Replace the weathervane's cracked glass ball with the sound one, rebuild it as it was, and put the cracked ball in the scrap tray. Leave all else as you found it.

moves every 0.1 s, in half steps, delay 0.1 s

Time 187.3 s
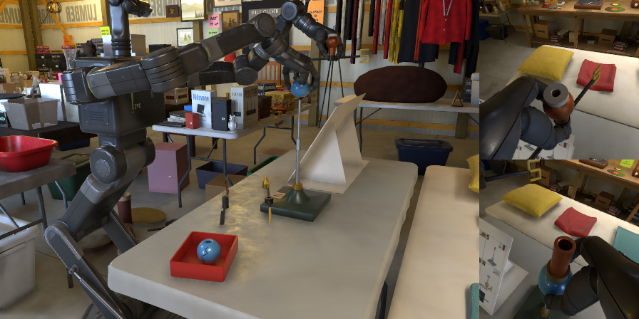C516 R545525551513589543596500472050t515514624i523579625m506579626r490542556l478542551e451508497 L577503592509585448401500483021t516472624i523437625m507435626r490457556l478458551e503517649

hold
R496506499
R496518499501500498500
R497532497
R497542497
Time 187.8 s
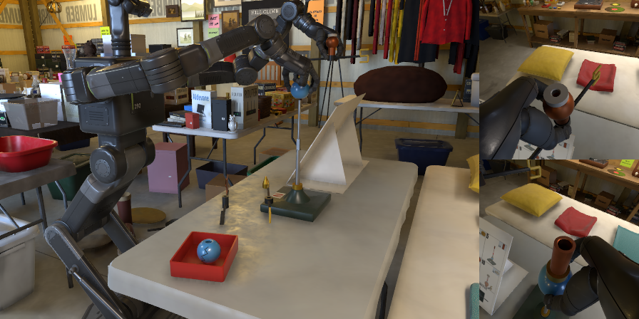C516 R545528551513589544596499472050t515514624i523579625m506579626r490542556l478542551e451511496 L577503592509585448401500483021t516472624i523437625m507435626r490457556l478458551e503517649

R497562497
R496578499 Lt501479493i499511497
R496594499
R496602499
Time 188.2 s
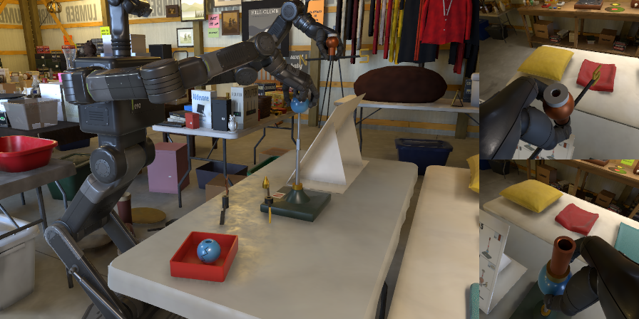C516 R545542551513589544596499472050t515514624i523579625m506579626r490542556l478542551e450519493 L577503592509585448401500483021t515471624i524437625m507435626r490457556l478458551e503517649

R496608499
R496606499
R496606499
R496606499
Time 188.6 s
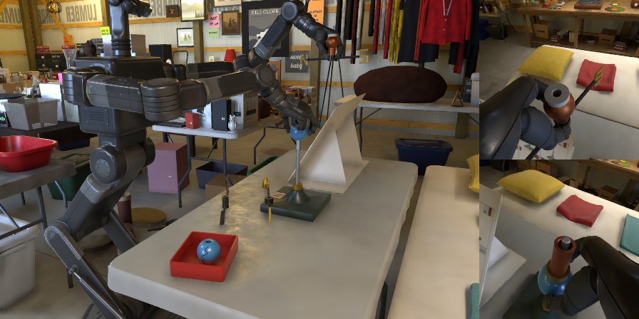C516 R545565551513589544596499472050t515514624i523579625m506579626r490542556l478542551e449531492 L577503592509585448401500483021t515471624i524437625m507435626r490457556l478458551e503517649

R496606499
R496600499
R496586499
R496570499
